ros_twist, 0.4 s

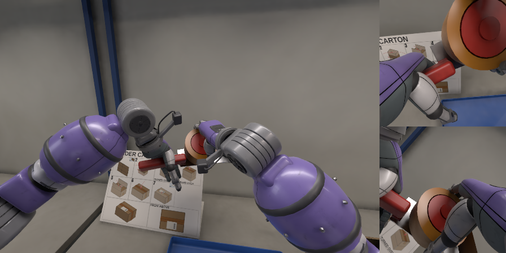R 612 31 368, 65 18 -74, 66 36 66, 96, tips 17 -13 122, 22 113 120, 4 106 125, -12 99 122. L 548 104 289, -14 -42 -90, -93 -25 27, 70, tips 15 -5 125, 21 -90 126, 4 -90 125, -12 -90 121. Base. Head 8 15. Camera 178 13 546, 96 14 -25, 14 -99 0

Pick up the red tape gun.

right_twist: {linear: {x: 0.000, y: 0.000, z: 0.000}, angular: {x: 0.00, y: 0.00, z: 0.00}}
right_gripper: {position: 0.092}
right_thumb: {thumb_x: 0.000, thumb_y: 0.000, thumb_z: 0.000}
right_index: {index_x: 0.000, index_y: 0.000, index_z: 0.000}
right_middle: {middle_x: 0.000, middle_y: 0.000, middle_z: 0.000}
right_ring: {ring_x: 0.000, ring_y: 0.000, ring_z: 0.000}
left_twist: {linear: {x: 0.000, y: 0.000, z: 0.000}, angular: {x: 0.00, y: 0.00, z: 0.00}}
left_gripper: {position: 0.044}
left_thumb: {thumb_x: 0.000, thumb_y: -0.006, thumb_z: 0.000}
left_index: {index_x: 0.004, index_y: 0.068, index_z: -0.004}
left_middle: {middle_x: 0.001, middle_y: 0.063, middle_z: -0.010}
left_ring: {ring_x: -0.003, ring_y: 0.067, ring_z: -0.007}
cmd_vel: {linear: {x: 0.000, y: 0.000}, angular: {z: 0.000}}
head: {pan: 0.00, tilt: 0.00}
